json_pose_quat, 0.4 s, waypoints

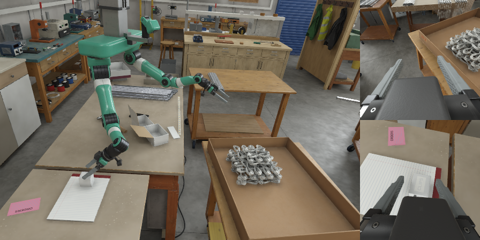R 147 -599 89, -67 -32 -67, -43 90 0, 74. L 718 199 281, 88 0 -47, 0 -100 0, 80. Base. Camera 843 -1360 955, -24 84 -49, 95 31 7
{"right": {"position": [0.147, -0.599, 0.089], "rotation": [0.398, 0.203, -0.890, 0.088], "gripper": 0.074}, "left": {"position": [0.718, 0.199, 0.281], "rotation": [0.002, 0.857, -0.001, 0.515], "gripper": 0.080}, "base": [0.000, 0.000, 0.000]}

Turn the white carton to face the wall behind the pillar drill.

{"right": {"position": [0.127, -0.603, 0.025], "rotation": [0.351, 0.143, -0.924, 0.055], "gripper": 0.068}, "left": {"position": [0.718, 0.200, 0.281]}}
